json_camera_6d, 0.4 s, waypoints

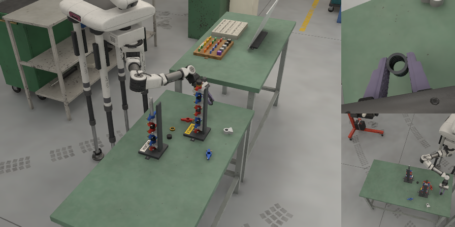R 243 -75 2276, 60 79 8, -56 49 -67, 27. Base. Camera 1354, -2 -82 -58
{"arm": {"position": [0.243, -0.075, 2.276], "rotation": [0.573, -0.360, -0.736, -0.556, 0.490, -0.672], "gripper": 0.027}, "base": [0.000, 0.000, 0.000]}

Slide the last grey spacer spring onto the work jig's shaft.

{"arm": {"position": [0.124, -0.114, 2.188], "rotation": [0.364, -0.233, -0.902, -0.847, 0.321, -0.424], "gripper": 0.000}, "base": [0.000, 0.000, 0.000]}
